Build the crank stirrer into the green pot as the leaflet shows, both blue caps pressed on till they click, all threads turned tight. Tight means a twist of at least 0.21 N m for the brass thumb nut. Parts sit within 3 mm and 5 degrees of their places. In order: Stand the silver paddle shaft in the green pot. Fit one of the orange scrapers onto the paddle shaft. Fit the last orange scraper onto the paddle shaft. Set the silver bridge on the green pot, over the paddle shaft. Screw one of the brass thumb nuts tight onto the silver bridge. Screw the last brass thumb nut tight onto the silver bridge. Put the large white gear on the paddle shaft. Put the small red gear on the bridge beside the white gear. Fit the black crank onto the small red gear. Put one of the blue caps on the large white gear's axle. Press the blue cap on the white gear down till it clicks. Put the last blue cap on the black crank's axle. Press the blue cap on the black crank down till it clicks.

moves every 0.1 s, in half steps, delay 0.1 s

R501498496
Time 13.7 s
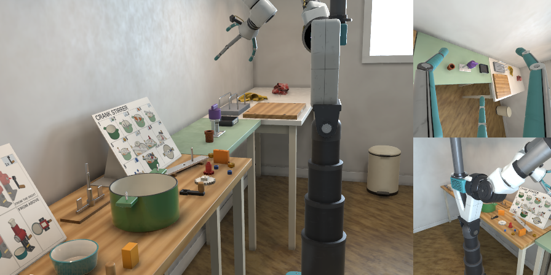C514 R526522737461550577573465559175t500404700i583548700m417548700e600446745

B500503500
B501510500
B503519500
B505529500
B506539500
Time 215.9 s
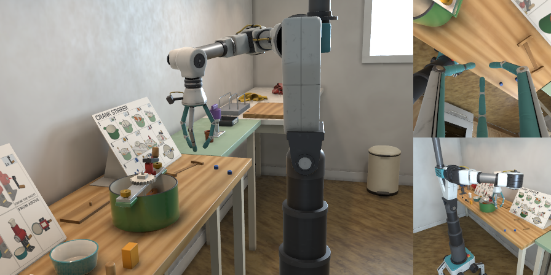C514 R488597611500600503523497597040t500474699i523514700m477514700e545511671

R585568606498500499500
R585570606498500499500
R585568606497500501500
R583566600
R576560594
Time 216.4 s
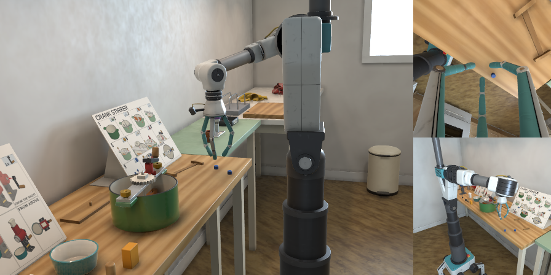C514 R503610630501600501523499597040t500474699i523514700m477513700e575513673

R562548576
R546534555500500500500
R528520534
hold
hold
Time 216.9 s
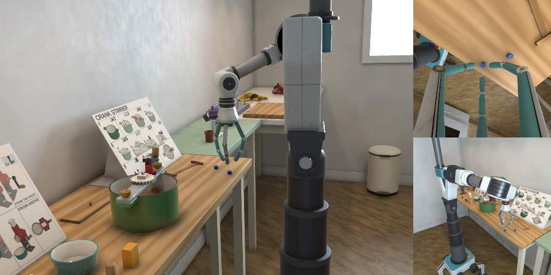C514 R515620645500600500523500597040t500474699i523514700m477514700e591511671

hold
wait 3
R499512496t500501500i499499500m502499500
R499528497t500506499i492495498m508495498
R501544498t500502500i498498500m502498500
R501552498t500504499i495497498m505497498
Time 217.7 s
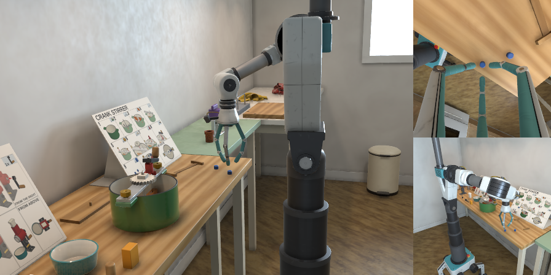C514 R515622645500600501523499597034t500476699i520512699m480512699e591511671

R501548496499500502500t500499501i502501501m498501501
R501538496
Ri502501501
R501510496
hold
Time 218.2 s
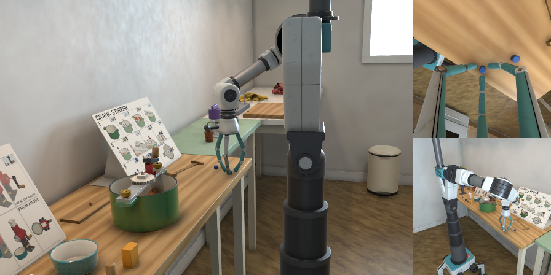C514 R515631645500600500523500597032t500477700i519511699m481511700e587512672

hold
hold
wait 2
Rt500506500i496498500m505497500
hold
Rt500506500i496498500m505497500
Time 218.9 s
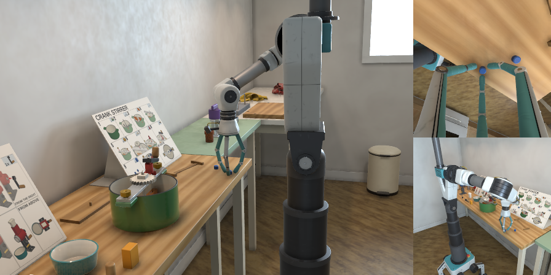C514 R515631645500600500523500597027t500481700i517510699m483510700e587512672

Rt500506500i496497500m505497500
Rt500506500i496497500m505497500
Rt500506500i496498500m505497500
Rt500503499i498499499m503498499
Rt500506497i492495497m508495496
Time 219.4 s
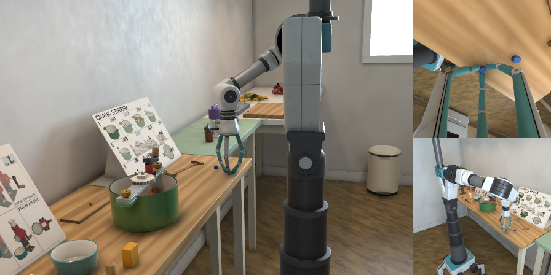C514 R515631645500600500523500597015t500488700i514508700m488507701e587512672

Rt500510496i487492495m513492494
Rt500511496i485491494m515492494
hold
hold
R501486496
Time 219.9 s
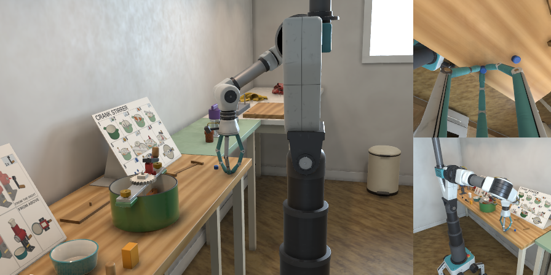C514 R515631645500600500523500597012t500489699i513507699m490506699e587512672

R501464496i486492494
R492436486
R480410467
R463400444
R447406419
